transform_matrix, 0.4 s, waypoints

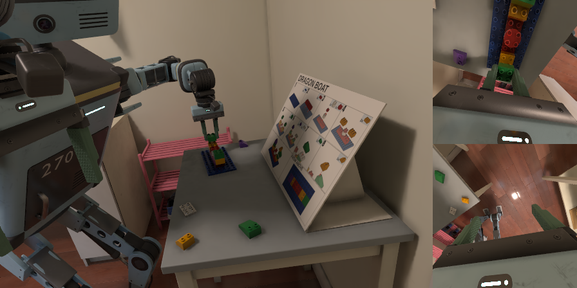R 443 -303 282, 0 0 -100, 0 -100 0, 110. L 355 375 75, -1 0 -100, -87 -49 1, 30. Base. Camera 709 -466 423, -35 86 -39, 94 31 -15
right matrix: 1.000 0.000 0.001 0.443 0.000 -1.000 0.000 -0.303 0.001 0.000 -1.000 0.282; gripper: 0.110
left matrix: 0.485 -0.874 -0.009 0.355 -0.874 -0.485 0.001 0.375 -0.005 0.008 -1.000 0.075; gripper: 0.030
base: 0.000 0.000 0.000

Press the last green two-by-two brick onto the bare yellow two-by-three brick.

left matrix: 0.493 -0.870 0.000 0.355 -0.870 -0.493 -0.007 0.375 0.007 0.003 -1.000 0.070; gripper: 0.016
